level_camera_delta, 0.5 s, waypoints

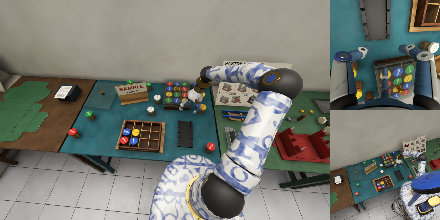R 139 681 497, -28 95 -14, -79 -15 59, 70, tips 0 -43 147, 38 22 147, -37 22 146. Base. Camera 794, 0 81 58, 100 0 0

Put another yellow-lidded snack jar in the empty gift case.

R602514545500509500501t500500500i500500500m500501500 B500500500
